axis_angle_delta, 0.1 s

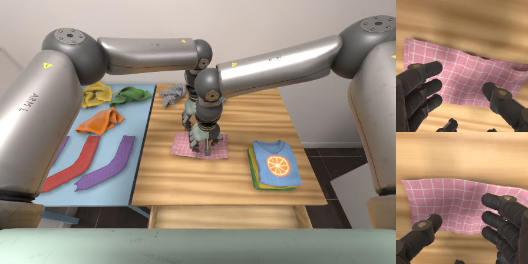R 462 -28 894, 10 1 -99, -9 100 0, 47, tips 0 -33 145, 23 32 146, 0 32 146, -23 32 146. L 556 4 895, -9 0 -100, 9 -100 0, 48, tips 0 34 145, 23 -32 147, 0 -32 147, -23 -32 147. Base. Head 0 54. Camera 129 0 1446, 58 0 -82, 0 -100 0

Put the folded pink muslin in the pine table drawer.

right position: -0.4 1.4 -0.8; rotation: 0.00 -0.02 -1.00 8.3; gripper: 4.8; thumb: 0.0 0.0 0.0; index: 0.0 0.0 0.0; middle: 0.0 0.0 0.0; ring: 0.0 0.0 0.0
left position: -0.5 -1.2 -0.8; rotation: 0.00 -0.02 -1.00 7.9; gripper: 4.8; thumb: 0.0 0.0 0.0; index: 0.0 0.0 0.0; middle: 0.0 0.0 0.0; ring: 0.0 0.0 0.0
base: 0.0 0.0 0.0
head: 0.1 0.0
